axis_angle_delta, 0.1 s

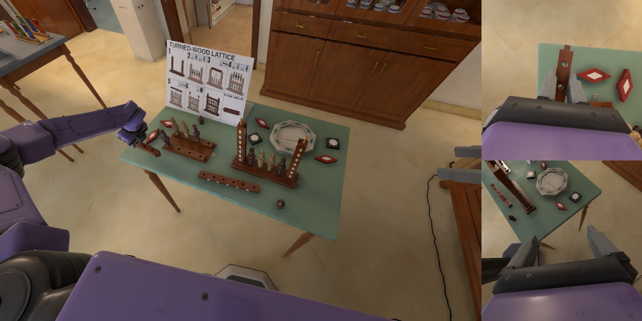R 495 -452 286, 45 54 -71, 76 -65 0, 94. L 540 542 72, 13 42 -90, 96 -28 1, 24. Base. Camera 120 15 697, 55 11 -83, 20 -98 0

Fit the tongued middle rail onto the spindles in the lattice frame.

right position: 0.0 0.0 0.0
left position: -0.4 -6.8 3.4; rotation: -0.10 0.50 0.86 1.2; gripper: 0.0
base: 0.0 0.0 0.0
